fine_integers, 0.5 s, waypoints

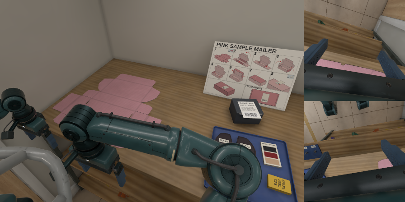R 284 50 217, 0 0 -100, 0 100 0, 110. L 340 397 142, 0 0 -100, 0 100 0, 110. Base. Camera 110 -207 695, 69 34 -64, 40 -92 -6
28410,4961,21739,-9,-31414,-9,11000,33961,39724,14157,8,31415,0,11000,0,0,0

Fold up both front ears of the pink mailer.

28410,4961,21739,-9,-31414,-9,11000,33961,39724,14157,8,31415,0,11000,1500,1313,-90
